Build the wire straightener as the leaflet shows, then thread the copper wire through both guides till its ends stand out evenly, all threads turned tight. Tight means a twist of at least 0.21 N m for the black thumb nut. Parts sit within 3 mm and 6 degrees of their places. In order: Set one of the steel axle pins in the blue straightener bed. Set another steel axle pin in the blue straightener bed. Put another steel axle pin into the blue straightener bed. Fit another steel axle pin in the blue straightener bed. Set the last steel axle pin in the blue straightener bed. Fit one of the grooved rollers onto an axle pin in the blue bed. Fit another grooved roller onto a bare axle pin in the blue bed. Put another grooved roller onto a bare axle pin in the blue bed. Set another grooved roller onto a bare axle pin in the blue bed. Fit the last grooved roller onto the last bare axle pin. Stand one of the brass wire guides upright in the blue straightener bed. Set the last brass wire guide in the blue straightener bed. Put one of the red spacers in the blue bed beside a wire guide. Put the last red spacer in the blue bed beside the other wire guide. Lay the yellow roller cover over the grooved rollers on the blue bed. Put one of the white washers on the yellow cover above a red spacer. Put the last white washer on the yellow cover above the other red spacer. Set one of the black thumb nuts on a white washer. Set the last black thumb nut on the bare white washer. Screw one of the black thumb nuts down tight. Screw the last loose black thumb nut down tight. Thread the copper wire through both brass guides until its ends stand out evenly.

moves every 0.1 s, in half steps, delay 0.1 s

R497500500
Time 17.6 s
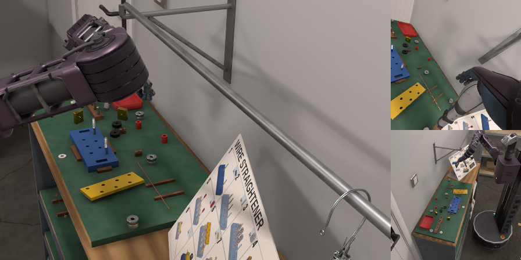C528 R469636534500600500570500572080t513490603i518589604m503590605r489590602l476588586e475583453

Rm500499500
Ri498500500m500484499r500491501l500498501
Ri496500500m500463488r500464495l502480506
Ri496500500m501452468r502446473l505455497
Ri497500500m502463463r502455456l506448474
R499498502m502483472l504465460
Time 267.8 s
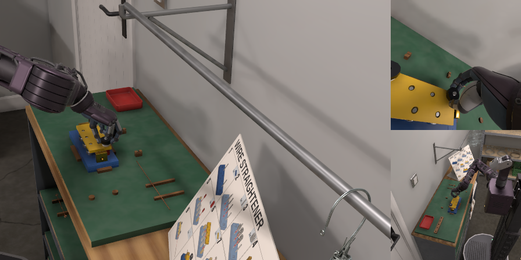C528 R448689584500600501600500509019t507523604i521555605m506556605r492535548l482535543e432622517

R500498500499498502500t499500500i500499500m500499500r500500501l500500501
R500498500499496502500t499498500i500502500m500502500
R500500500500494500500t499496500i500504500m500504500l500500501
R499500502500472500500t502494500i500507500m500507500r500500502l500500501
R496500505500432500500t504494500i499506500m500504500l501498504
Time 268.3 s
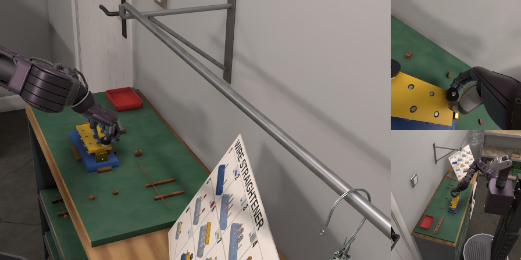C528 R449689584499600501599500517028t507519604i521559605m506560605r492535549l481535544e431622515

R496498505500400500500t505497500i499503500r500498503e462470443
R496500502500390500500t504500500i499500500r500498503l500499502
R497498503501412498500t503506500i499490500m500490500r500499505l500499503
R500496503503452500500t502504500i500497500m500497500l500500503
Rt501510499i499497499m499496499r500501502l501500502
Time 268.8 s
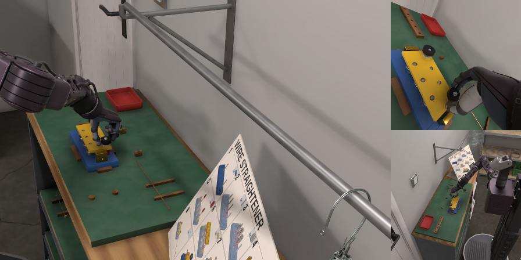C528 R448689584500600500562500578025t512519604i520557605m506558605r492533555l482533549e425616506

R499500502500500500500t502521494i499493497m499493496r500501498l500501499
R497500503500504500500t503529490i498488496m499488495r500500497l501500498
Rt502523492i499491498m500490497
R500498503500514500500t502525491i499490497m500489496r500500498l501500498
R502498501500536500500t503528489i499488497m500487495r500500498l500500498
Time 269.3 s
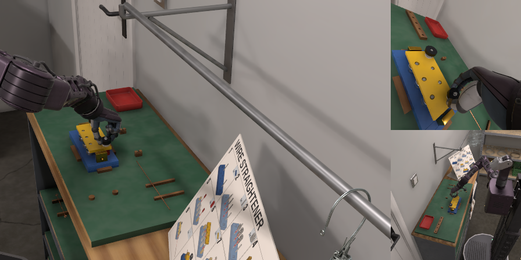C528 R448689584499600500565500576021t513523604i519556604m505557604r492533552l483533548e425616506

R502500501500554500500t503529487i499488496r500500498
R502500501498560499500t505532486i498485495m499483493r500500498l500500498
R503498500498560499500t507532486i498486496r500500498
R504498498498560499500t510532486m498482493r500500498l500501498e525510535
R504500495500548500500
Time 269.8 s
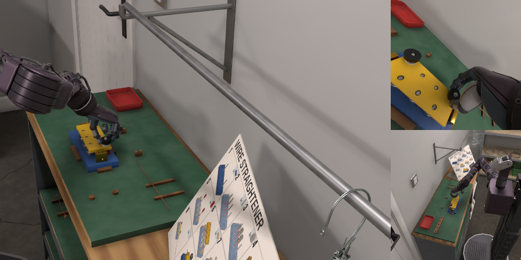C528 R448689585499600501593500538019t506523603i521552604m506558605r492533549l482533545e429620512

R504500495498528499500t513532486i497489496r500501499
Rt514531487i497490496l500501499
Rt514529488i496490496m501485494r500501499
R503500497500502500500t515527489i496491496m501486494l500501499
Rt515527490r499501499
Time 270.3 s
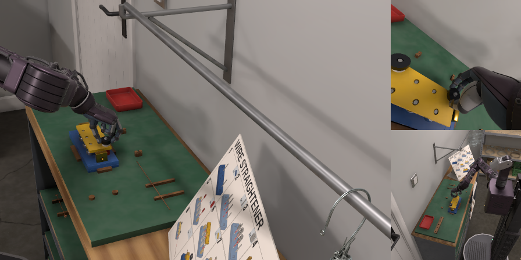C528 R448689584500600501596500527019t507523604i521553605m504557605r492534548l482535543e430621514

Rt515526490
Rt511521493i498492497m500489496
R503500497498500499500t503507498i499497499m500496499r501500500
R503500497498498499500t498499500i500501500m500501500
R501500498499496502500t498497500i500503500m500503500
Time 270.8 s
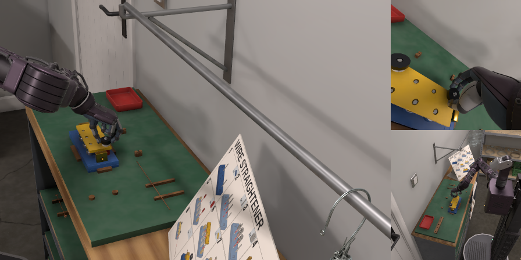C528 R448689584500600501596499528022t508521604i522554604m504557605r492535547l482535543e430621513

R501500498499488502500t499496500i500505500m500505500
R499500502499454502500t502495500i499506500m501506500r499500503l500499501
R496500505500416500500t504496500m501502500r499499503l501498503
R495500503500400500500t504498500i498503501r499499506l500498505
R494500500500400500500t503502500l500499506e483468474
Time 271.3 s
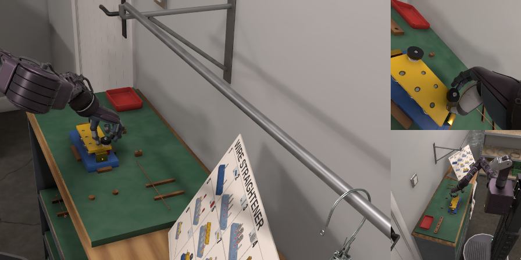C528 R448689584499600499573501569033t511516604i521562605m505562605r492534551l482533546e425618507

R499496502503428500500t502506500i499491500m500495500r500500505
Rt501510500i500495500
Rt501504500i500494500m500495500
Rt500498500m500495500
R499500502500502500500t500502500i500499500m500499500
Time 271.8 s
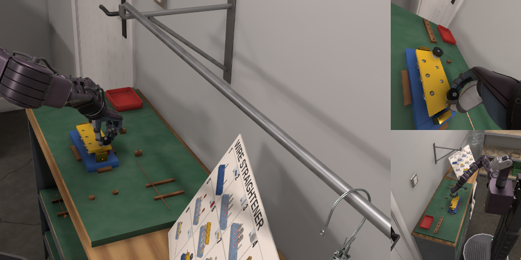C528 R448689584499600500548500588025t512519605i520556606m505558606r492534556l482533550e425614505

R499500502498504499500t502516496i499493498m500494498r500500498l501500499
R497500500498516499500t503529490i498488496m500489495l501500498
R499500502500538500500t504535485i498484494m500485493r500500497
R500500503500554500500t505533486l500500498
R502500501500558500500i497483494m499484493r500500498l500500498
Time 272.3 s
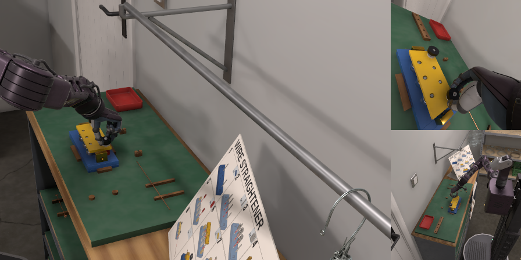C528 R448689584499600500570500572020t507522604i521554605m506557605r492534553l482533548e425616506

R502498501500560500500t509532486r500500498
R503498500500560500500t512533486r500500498l501500498e519512527
R503498500498546499500t515531487i498486495r500500498
R504498498498526499500t516530488i498488496r500500498l500500498
Rt511528489i498491497m499485494r500500498l500500498
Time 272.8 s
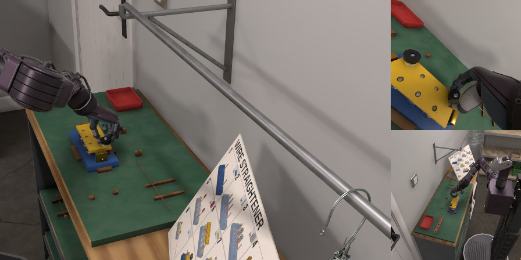C528 R448689585500600500590500544019t509522604i521551604m506557605r492534550l483533545e428619511

Rt510526490i498493497m498486494r500500498
Rt510524491m498487494r500501498l500501499
R504500495t507517495i498495498m499491496r500501499
R504500495500498500500t502505499i499499500m501497499r500500501l500500501
R504500495500496500500t499499500i500501500m501501500l500499501
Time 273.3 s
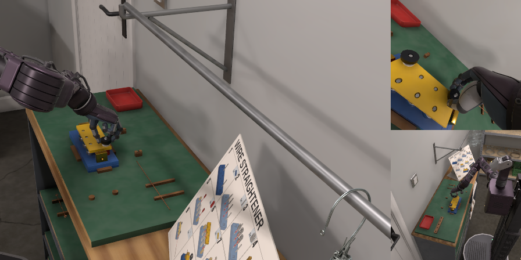C528 R448689585500600501590500544020t511522604i520552605m506557605r492534548l482534544e428619511

R504500495498496499500t499497500i500503500m501503500
R500500497497490500500t499495500i500506500m500506500
R497500500499466502500t501495500i500508500m500506500r500500503l500500501
R497500503500448500500t502502500i499501500m499495500r500500506l500500505
R497498503501462498500t503502500i499501500m499495500
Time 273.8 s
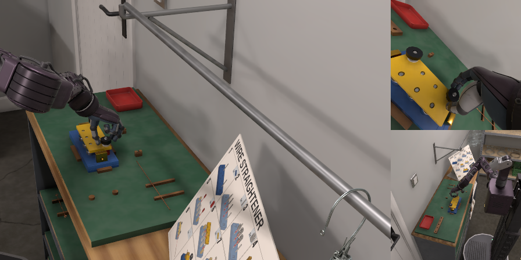C528 R449689584499600500579500561032t511516604i521560605m506562605r492533552l482533546e426618508

Ri499500500m499497500
Rt502516497i499493499m499496498r500501500l501500501
R499500502499502502500t503528491i499487497m499491496r500500498l501500498
R499500502500504500500t504534486i498483495m499487494
R500500503500508500500m500487494r500500498
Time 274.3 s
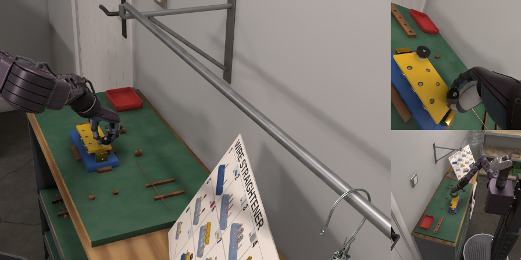C528 R448689584500600500575500566020t513523604i520555605m505557604r492534554l483533548e426617507

R503500503500528500500t503531486i498486495m500485494r500500498l500500498
R503500503500546500500r500500498e517506523
R504500501500558500500t504531486r500500498l500500498
R506500500498560499500r500500498l500500498
R504500498498562499500t509532486r500500498
